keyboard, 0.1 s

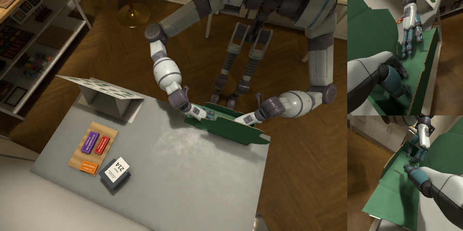R 105 1043 393, 2 100 -1, 90 -2 -44, 35, tips 72 128 92, 38 177 120, 6 190 125. L 334 1021 333, 1 100 1, 92 -1 39, 24, tips 21 -35 153, 30 -79 154, 6 -81 154. Base. Camera 1893, -4 93 38, 100 5 0

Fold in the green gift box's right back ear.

R> a16 f3 w12 k1 l1 x1 L> x1
